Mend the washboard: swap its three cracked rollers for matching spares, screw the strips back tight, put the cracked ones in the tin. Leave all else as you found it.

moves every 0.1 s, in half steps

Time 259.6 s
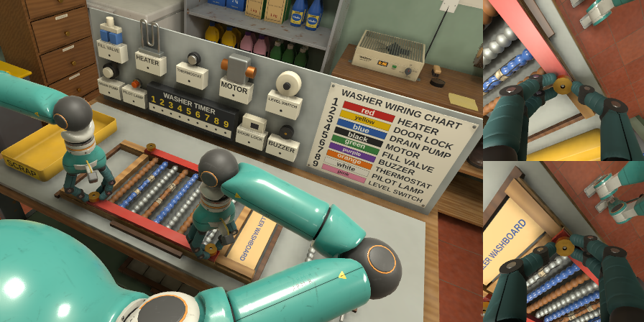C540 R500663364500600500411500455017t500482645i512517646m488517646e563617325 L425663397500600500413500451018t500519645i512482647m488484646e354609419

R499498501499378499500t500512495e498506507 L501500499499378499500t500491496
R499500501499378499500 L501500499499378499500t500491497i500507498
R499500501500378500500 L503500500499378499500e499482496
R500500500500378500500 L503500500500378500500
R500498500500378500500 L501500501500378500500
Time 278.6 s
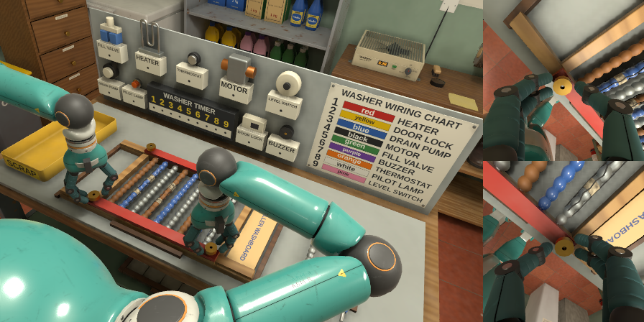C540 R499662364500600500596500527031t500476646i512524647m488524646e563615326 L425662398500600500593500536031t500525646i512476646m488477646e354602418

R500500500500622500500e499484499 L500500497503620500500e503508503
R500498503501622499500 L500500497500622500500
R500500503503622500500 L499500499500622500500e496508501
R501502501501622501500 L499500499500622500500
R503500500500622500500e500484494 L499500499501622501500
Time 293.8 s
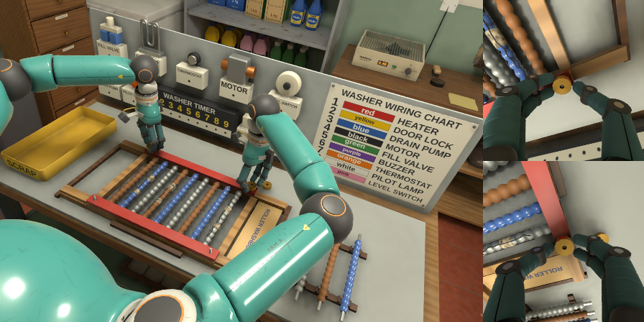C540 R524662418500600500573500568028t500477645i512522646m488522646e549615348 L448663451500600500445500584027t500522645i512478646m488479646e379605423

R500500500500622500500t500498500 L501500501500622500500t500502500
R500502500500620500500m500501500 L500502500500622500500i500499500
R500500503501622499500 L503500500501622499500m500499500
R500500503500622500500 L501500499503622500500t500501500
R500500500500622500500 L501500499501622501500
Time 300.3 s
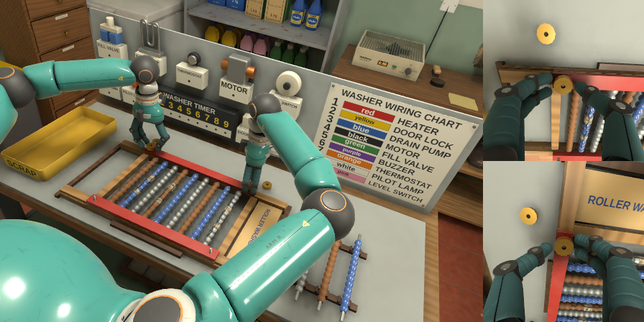C540 R525662418500600500466500406031t500475645i512524646m488523646e549612348 L449663451500600500586500450031t500525645i512476647m488476647e380610424

R501500499499622499500 L500500500500620500500
R500498500500622500500 L500500500500620500500
R500500500500622500500 L499502499500622500500
R500500500500622500500 L499500499500622500500
R500500497500622500500t500503500i500496500m500496500 L499498501501622499500t500496500i500505500m500504500
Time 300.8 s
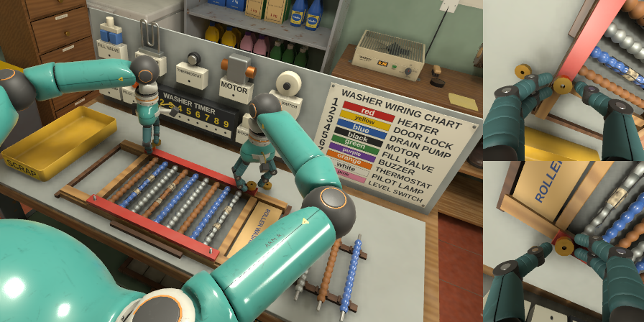C540 R525662418500600500401500490031t500475645i512524646m488523646e549611348 L449663451500600499493499400031t500525645i512476647m488476647e379611425

R500502497501622499500t500504500e502488496 L499502501503622500500t500495500i500506500m500505500
R500504500501612499500i500496500m500496500 L499504501501614501500t500495500i500506500m500505500e500500500
R500502500500572500500t500504500i500496500m500496500 L500504500500572500500t500495500i500505500m500505500
Rt500504500i500496500m500496500 L500500500500526500500t500499500i500502500m500501500
Rt500504500i500496500m500495500 Lt500495498i500504498m500503499
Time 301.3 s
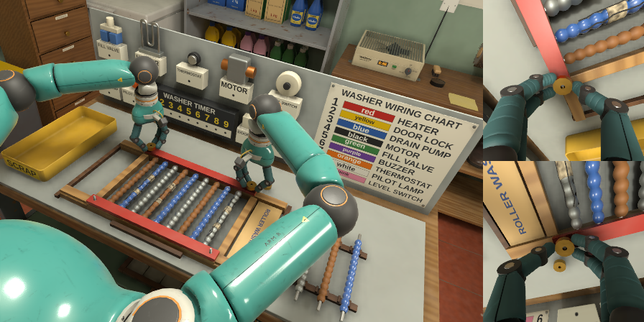C540 R525663417500600500421500562021t500480645i512518647m488519647e549609347 L448664451500600500426500433021t500520646i512482647m488481647e379612425

R500502500500500500500t500501500i500499500m500499500 Lt500491496i500507497m500506497
Rt500504498i500496498m500496498 Lt500489496i500509497m500508497
R500502500500492500500t500509496i500493497m500493497 L500498500500492500500
R500500500500450500500t500510496i500492497m500491497 L500498500500450500500t500489496i500509497m500508498
R500500500500406500500t500508497i500494498m500493498 L500498500500406500500i500510497
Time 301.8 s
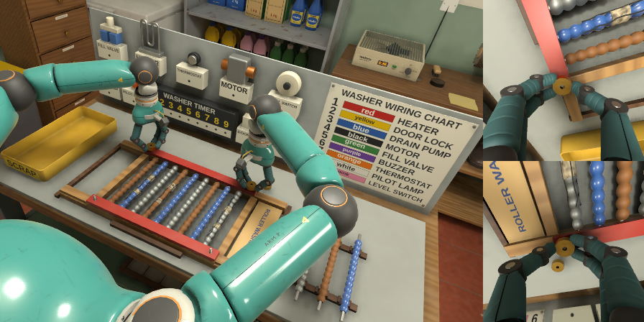C540 R525663418500600500413500550018t500482644i512517646m488518646e549609347 L448664451500600500436500423018t500518645i512483646m488483646e379612425

R499500501500384500500t500507498 L501498501499384499500t500488496
R499500501499378501500m500494498 L501498501499380499500
R499500501499378501500t500508497m500493498 L501498501500378500500
R499500501500378500500t500510497i500493498m500493498 L501500501500378500500t500487495
R500500500500378500500t500511496m500492498 L501500501499378499500e501488499
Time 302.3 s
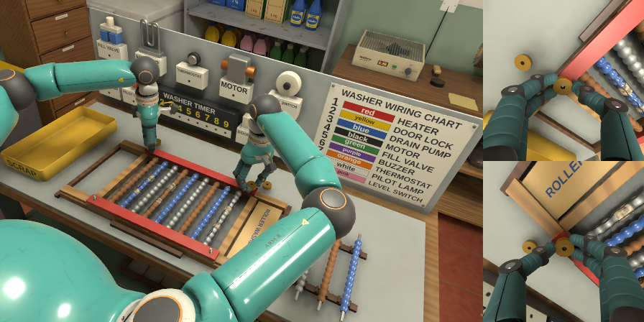C540 R525663418500600500416500446018t500482645i512516646m488517646e549611348 L449664451500600500539500408018t500519645i512484646m488484646e380611425

R499500501500378500500t500512496i500492498 L501498501499378499500
R499500501500378500500t500510496i500493498 L501500501500378500500
R499500499500378500500t500509497i500494498m500494498 L500500503500378500500
R499500499500380500500t500507497i500495498 L500498503499378499500
R499500499499380501500t500508497 L500498503499378499500
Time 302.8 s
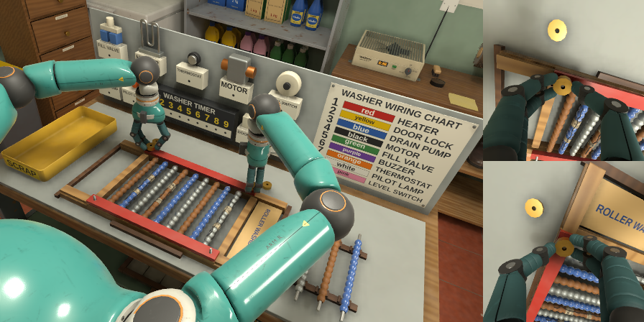C540 R524663418500600500512500401018t500482645i512516646m488517646e549613348 L449664451500600500600500494017t500519645i512484647m488484646e380609424

R499500499499378501500t500510497i500494498m500493498 L500500503500378500500
R499500499500378500500t500509497i500495498m500494498 L498500504500378500500e501490499
R499500499500378500500t500510496i500494498 L497500503499378499500
R499500499500378500500t500511496i500493498m500492497 L497500503499378499500
R500500497499378501500t500512496 L497500503499378501500
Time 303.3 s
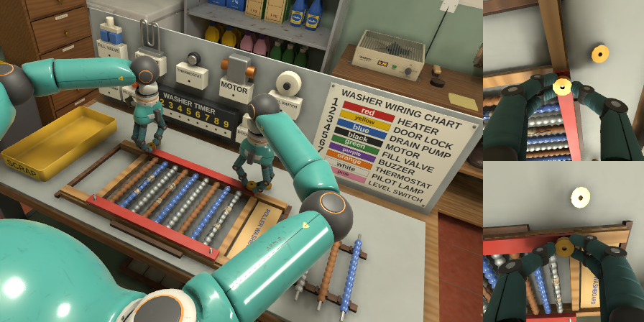C540 R524663418500600500594500467018t500482645i512516646m488517646e549614349 L449664452500600500549500587017t500518645i512484647m488483646e379608424

R500500497499380501500t500509497i500494498m500493498e500494500 L499500501499378501500
R500500497500380500500t500511496i500492497m500492497 L497500500500378500500e497484497
R501500499501378501500 L497500500500378500500
R501500499499378501500 L497500500499378499500
R501500499500378500500t500508497i500494498m500493498 L497500500499378499500t500491497i500507498m500507498
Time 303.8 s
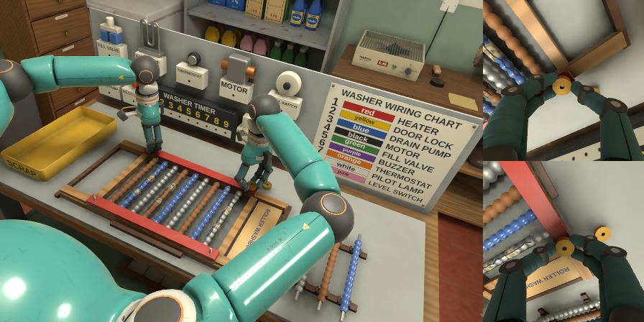C540 R524663418500600500571500570017t500482645i512516646m488517646e549614348 L449663452500600500443500582017t500518645i512484647m488483646e379605423

R501500499500378500500t500503499i500498499m500498499 L499500499499378499500t500497499i500503499m500502499
R501500499500396500500t500499500i500501500m500501500 L499500499499396501500t500501500i500499500m500499500
R500498500500478500500t500498500i500502500m500502500 L500498500500478500500t500502500i500498500m500498500
R500498500500566500500t500497500i500503500m500503500 L501496501500566500500t500503500i500497500m500497500
R499498501500612500500t500496500i500504500m500504500 L501496501501612501500t500504500i500496500m500496500
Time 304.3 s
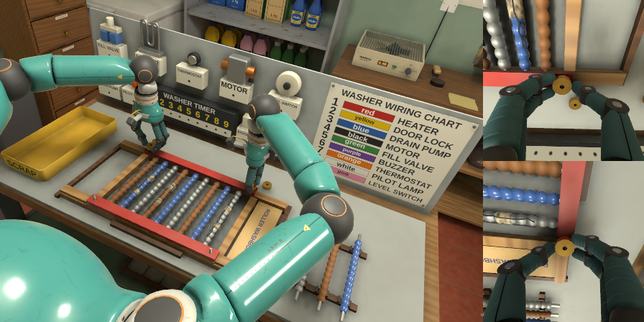C540 R524662417500600500537500593023t500480645i512519646m488519647e549615348 L448663452500600500415500552023t500520645i512481647m488480647e379605423

R499498501500622500500 L501498501501622501500t500505500i500494499m500495500
R499500501500622500500i500503500m500503500e499490499 L500502500500622500500i500496499m500497500e499504501
R500500500500622500500t500498500 L500502500500622500500t500502500
R501498501500622500500 L501500499501622499500
R501500501500620500500i500501500 L503500500503622500500
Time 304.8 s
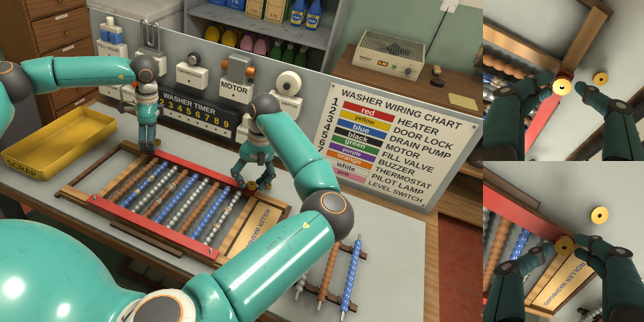C540 R524662418500600500600500507030t500476645i512523646m488523647e549613348 L449663452500600500509500600032t500525645i512476646m488476647e379607424

R500500503501620499500 L503500500501620501500
R499500501500622497500 L501500499501620501500
R500500500500622500500 L501500499500622500500
R500500500500622500500 L499500499500622500500e497500500
R501500501500622500500 L500500497500622500500
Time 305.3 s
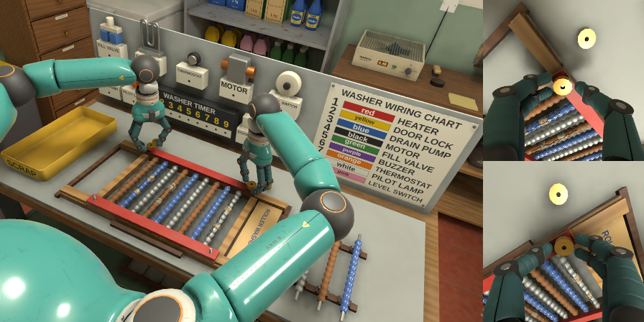C540 R524662418500600500551500414031t500475645i512524646m488524647e549613348 L449663451500600500593500536032t500525645i512476646m488476647e380608424

R501500501500622500500e500492497 L501498499501622499500
R501500499500622500500 L500500500501622499500
R501500499499622499500 L499502499501622501500
R501500501499620499500 L499502499501620501500
R501500501501620499500 L500498500500620500500
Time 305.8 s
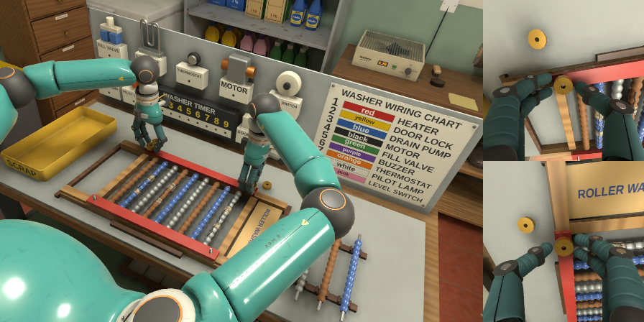C540 R525662418500600500445500417031t500475645i512524646m488524647e549612348 L449663451500600500573500432032t500525645i512476646m488476647e380610424

R501500499501622499500 L500500500500622500500
R500500497500622500500e500488497 L499500499503622500500
R500500497500622500500 L499500499503622500500
R500500500500622500500t500503500i500496500m500496500 L499500501500622500500t500496500i500503500m500504500
R500504500500620500500t500504500m500495500 L499504501500622500500t500495500i500509500m500505500
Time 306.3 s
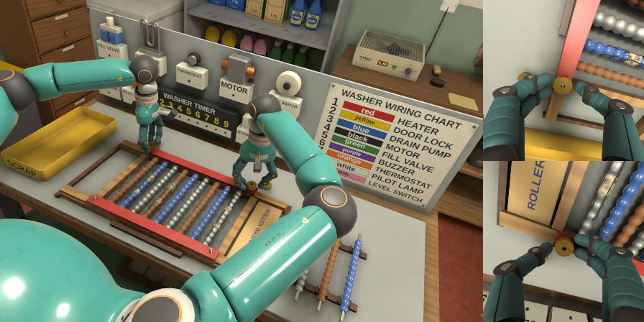C540 R525662418500600500401500513030t500476645i512523646m488523647e549610348 L449663451500600500471500404031t500524645i512476646m488477647e379612425

R500502500500612500500i500495500m500495500 L499504501501612501500i500504500m500505500e497502500
R499502499500572500500t500504500i500495500m500495500 L499502501501572501500t500495500i500504500m500505500
R499500499500528500500t500504500i500495500m500496500 L500500500t500499500i500500501m500501500
Rt500501500i500499500m500499500 Lt500495498i500504499m500503499
Rt500505498i500497499m500495498 L500500500500500500500t500491496i500508497m500506497
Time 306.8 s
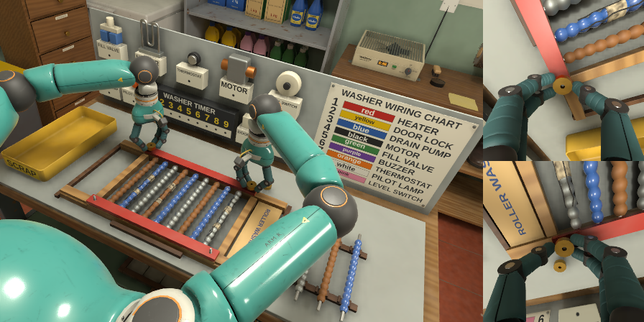C540 R525663418500600500422500563022t500479646i512518647m488518647e549609347 L448663451500600500425500433020t500519645i512481647m488483646e379612425

Rt500510496i500493497m500491497 Lt500488495i500511496m500508497
R500500500500492500500t500512495i500492497m500490496 L500500500500492500500
R500500500500450500500t500512495i500491497m500489496 L501498499499450499500t500489496i500511497m500507498
R500500500500406500500t500512496 L501498499499406499500
R501500501500382500500 L501498499500384500500
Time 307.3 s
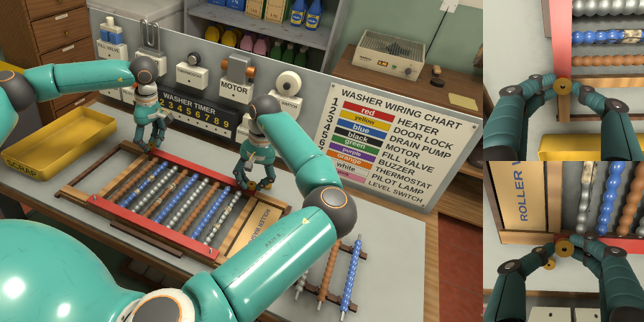C540 R525663418500600500402500522019t500481645i512516646m488517646e549610348 L448664451500600500462500407018t500519645i512482646m488484646e379612425

R501500501500378500500 L501498499500378500500
R499500501500378500500 L503500500499378499500e501488499
R499500501500378500500 L501500501499378499500
R499500501499378501500t500510496i500494498m500492497 L501498501500378500500
R499500501499378501500t500512496i500493498m500491497 L501500501500378500500
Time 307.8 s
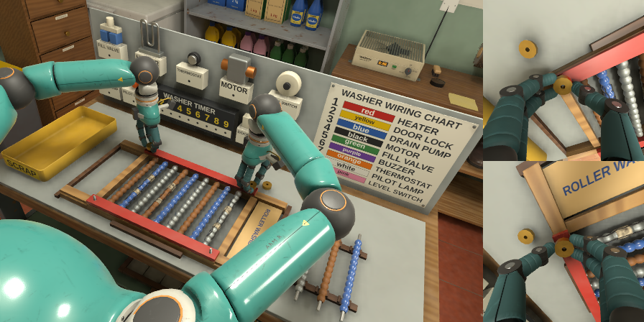C540 R525663418500600500438500422019t500481645i512516646m488517646e549612348 L449663451500600500567500426018t500519645i512483646m488485646e379610424

R499500501500378500500m500490497e499496501 L503500503499378499500
R497500500500378500500 L501500504499378499500
R497500500500378500500i500492497 L501500504499378499500
R499500499499378501500 L501500504500378500500
R499500499499378501500 L498500504500378500500
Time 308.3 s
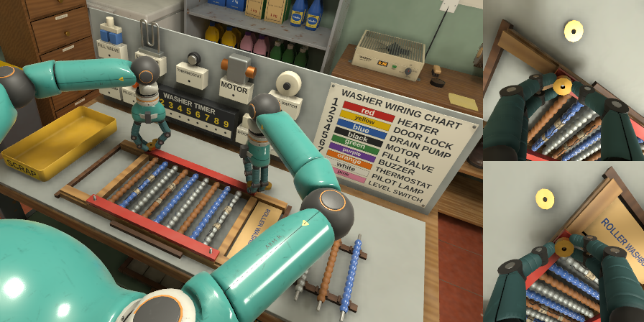C540 R524663418500600500544500410019t500481645i512516646m488517646e549612348 L449663451500600500596500527018t500519645i512482646m488485646e380609424

R499500499500378500500 L498500504499378499500e501486499
R499500499501378501500 L498500504499378499500
R499500499499380501500 L497500503500378500500
R499500499499380501500 L496500504499378501500
R500500497500378500500 L496500504499378499500
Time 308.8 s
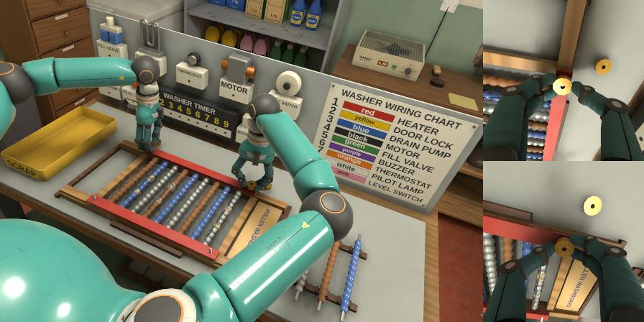C540 R524663418500600500599500488019t500481645i512516646m488517647e549614349 L449663451500600500529500596018t500519645i512482646m488484646e380607424

R500500497500378500500 L496500501500378500500
R500500497500378500500 L496500501500378500500
R500500497500378500500 L496500501499378501500
R501500499500378500500t500509496i500494498m500493497 L494500500497378500500t500491497i500508497m500505499
R501500499499378501500t500503499i500498499m500497499 L496500498499378499500t500497499i500503499m500502499e499484499
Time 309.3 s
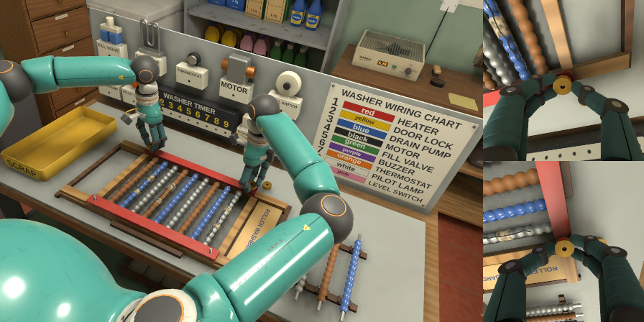C540 R524663418500600500544500590019t500481645i512517646m488517646e549615348 L449663452500600499419501559018t500518645i512482647m488484646e379606424

R501500499499394501500t500499500i500501500m500501500 L496500498500394500500t500501500i500499500m500499500
R501498499500478500500t500498500i500502500m500502500e500492500 L499498499500478500500t500502500i500498500m500498500
R500496500500566500500t500497500i500503500m500503500 L500496500500568500500t500503500i500497500m500497500
R499496501500612500500t500496500i500504500m500504500 L499498501501612501500t500504500i500496500m500497500
R499500501500622500500t500497500 L501500501501620501500t500503500i500497500m500497500
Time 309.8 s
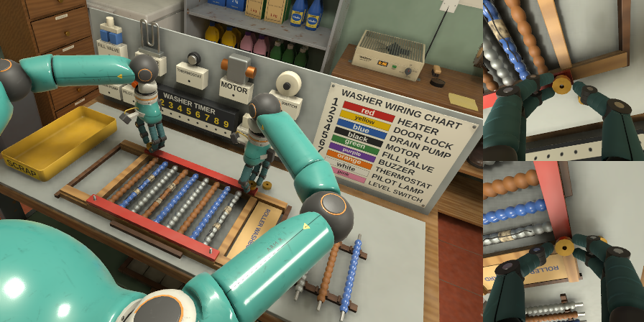C540 R524662417500600500565500576027t500477645i512521646m488521647e549614348 L448663452500600500437500577027t500523645i512478647m488480646e379605423

R499500501501622499500i500503500m500503500 L500500500501620501500t500501500
R500500500501620499500 L500500500500622500500t500501500i500499500m500498500
R500500500500620500500t500499500 L500500500500622500500m500498500
R500500503500622500500i500501500 L503500500501622501500t500501500m500498500
R500500503500622500500 L503500500503622500500e503498500
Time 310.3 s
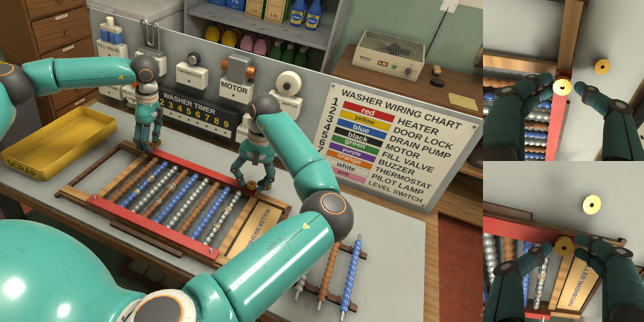C540 R524662418500600500597500475031t500475645i512523646m488524647e549614348 L449663452500600500542500591030t500524645i512477647m488477646e380608424

R501500501500622500500 L501500499501622499500m500499500
R500500500499622499500 L501500499500620500500t500501500
R500502500499622499500e497488503 L501502499501620501500
R501500501500622500500 L501500499501622501500
R503498500501622499500 L499500499500622500500
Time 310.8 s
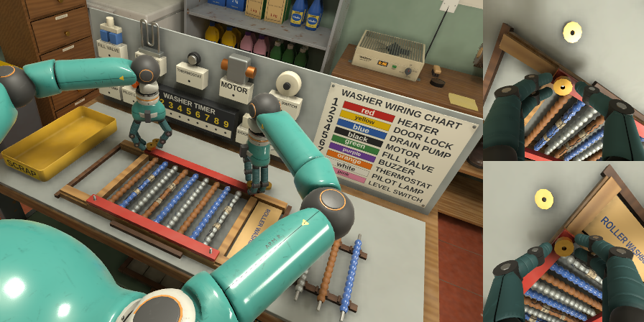C540 R524662418500600500520500402032t500475645i512524646m488524647e549612348 L449663451500600500600500503031t500525645i512477647m488477646e380609424

R501498499501622499500 L499500499500622500500
R500500500500620500500 L499500499501622499500
R500500500500620500500 L501500499501622499500
R500500500500622500500 L500500500501620501500e503500500
R501500499500622500500 L499500499501622501500
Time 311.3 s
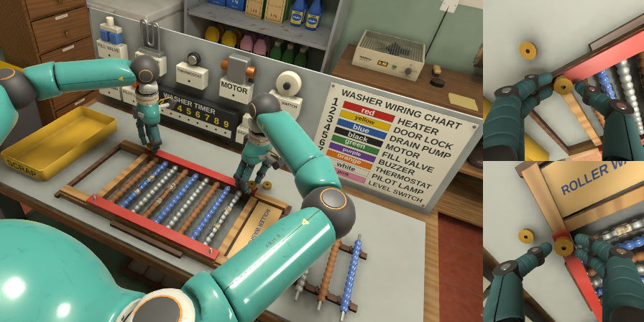C540 R525662418500600500421500439032t500475645i512524646m488524647e549611348 L449663451500600500547500412031t500525645i512477647m488477646e380611424

R501500499500622500500 L499500499500622500500
R501500499499622499500 L497502500500622500500
R500500500500620500500t500504500i500496500m500495500 L499500501501620501500t500497500i500505499m500504500
R499502499500620500500e500490497 L499500501503622500500t500496500i500506499
R500504497500614500500t500504500i500495500m500495500 L500504500500614500500t500496500i500505500m500504500
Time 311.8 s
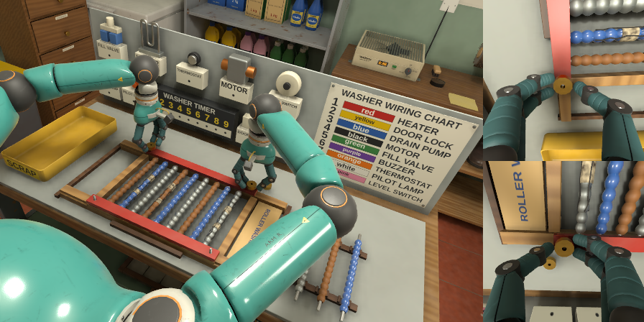C540 R525662418500600500410500543025t500478645i512521646m488520647e549610348 L448663451500600500441500419025t500522645i512481646m488480646e379612425

R500502500500572500500t500504500i500495500m500495500 L499504501500572500500t500496500i500504500m500504500
R500502500500528500500t500504500i500495500 L500502500t500496500i500504500m500504500
Rt500504500i500501500 L500498500500504500500t500499500i500499500m500504500
Rt500503499i500498499m500496499 Lt500496499i500503499m500502499
Rt500508497i500493498m500493497 L500500500t500492497i500507498m500506498
R500500500500490500500m500492497 L500500500500492500500
